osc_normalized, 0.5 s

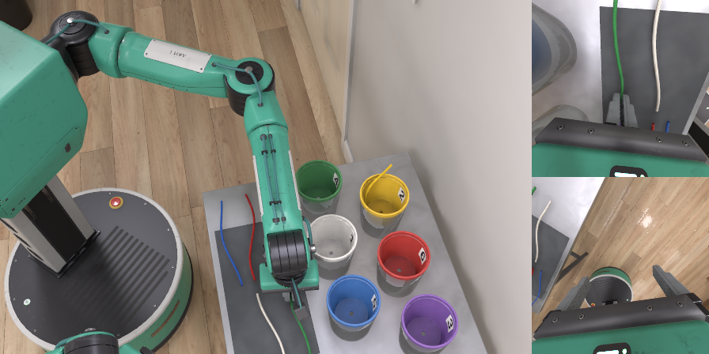R 644 -257 993, 0 0 -100, 0 -100 0, 110. L 721 86 815, -1 0 -100, -79 -61 1, 4. Camera 1005 -273 1996, -35 41 -84, 83 56 -7

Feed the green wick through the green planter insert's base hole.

[0.000, 0.000, 0.000, 0.000, 0.000, 0.000, -1.00, -0.068, 0.064, 0.401, 0.000, 0.000, 0.000, 1.00]
